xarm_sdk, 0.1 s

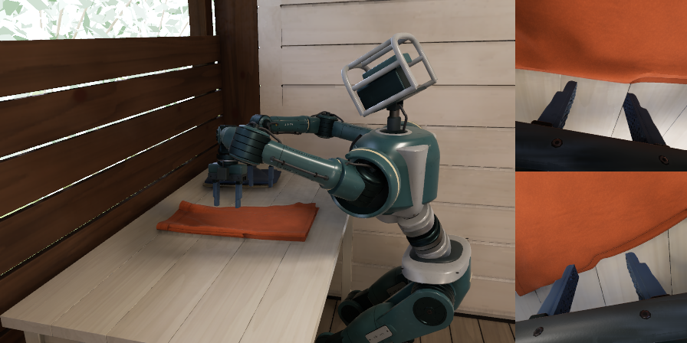R 477 -2 897, -4 12 -99, 97 22 -1, 60. L 468 226 902, -4 17 -99, -99 -17 1, 59. Base. Camera -273 1314 1395, 48 -83 -29, -87 -49 -3
right.set_servo_cartesian([477.1, -2.5, 896.6, -179.3, -7.2, 102.8])
right.set_gripper_position(464)
left.set_servo_cartesian([467.7, 225.5, 902.4, 179.4, 9.7, -80.5])
left.set_gripper_position(460)
base.move(0.0, 0.0, 0.0)

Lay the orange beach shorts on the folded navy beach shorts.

right.set_servo_cartesian([481.6, 3.2, 881.5, -179.6, -11.2, 102.4])
left.set_servo_cartesian([457.0, 219.3, 886.2, 179.4, 14.8, -79.5])
base.move(0.0, 0.1, 0.0)
